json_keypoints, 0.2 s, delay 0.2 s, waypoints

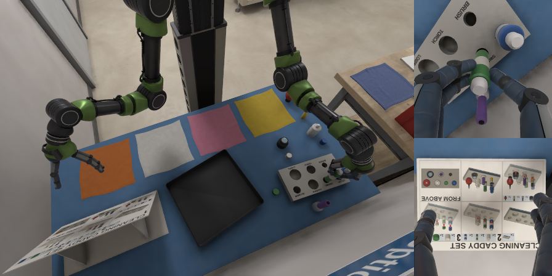R 389 -656 1057, 55 0 -83, -8 100 -5, 126, tips 0 -75 146, 12 74 147, -12 74 147. L 723 277 941, -2 -1 -100, 82 57 -2, 17, tips 0 16 145, 12 -17 146, -12 -19 147. Base. Camera 765 -294 1738, -44 15 -88, 37 93 -3
{"right": {"points": [322.9, -656.6, 1156.9, 395.0, -729.0, 1060.5, 383.5, -583.5, 1053.4], "thumb": [0.0, -74.9, 145.6], "index": [11.5, 73.6, 146.7], "middle": [-11.5, 73.6, 146.7]}, "left": {"points": [724.6, 278.6, 1060.8, 737.7, 287.3, 940.4, 707.4, 266.3, 941.2], "thumb": [0.0, 15.8, 145.5], "index": [11.5, -17.0, 146.1], "middle": [-11.5, -19.3, 146.8]}, "base": [0.0, 0.0, 0.000]}

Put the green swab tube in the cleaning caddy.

{"right": {"points": [323.0, -656.8, 1156.9, 394.8, -729.1, 1060.1, 383.8, -583.5, 1053.6]}, "left": {"points": [723.3, 279.2, 1048.9, 731.2, 283.8, 928.7, 712.9, 271.0, 929.1], "thumb": [0.0, 6.9, 142.5], "index": [11.5, -12.0, 144.3], "middle": [-11.5, -10.5, 144.0]}, "base": [-0.5, 0.0, 0.000]}
